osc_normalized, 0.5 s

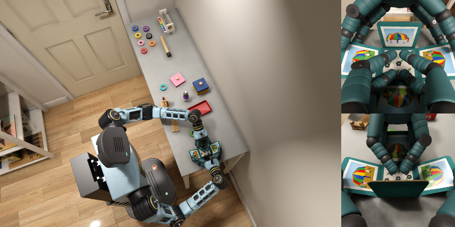R 486 -84 29, 12 85 -51, 99 -13 0, 112, tips 19 -86 119, 19 85 119, -19 86 119, -19 -86 119. L 491 -54 29, -8 -76 -64, -99 12 -1, 3, tips 19 9 131, 19 -10 131, -19 -9 131, -19 10 131. Base. Camera 246 -352 1492, 10 38 -92, 90 -43 -8

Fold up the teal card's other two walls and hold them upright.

[0.002, 0.026, 0.108, 0.000, 0.000, 0.000, -1.00, 0.000, 0.000, 0.000, 0.000, 0.000, 0.000, 0.000, 0.000, 0.000, 0.000, 0.000, 0.000, 0.000, 0.000, 0.000, 0.000, 0.000, 0.000, 0.96, 0.000, 0.000, 0.000, 0.000, 0.000, 0.000, 0.000, 0.000, 0.000, 0.000, -0.008, -0.004, 0.000, 0.000, 0.000]
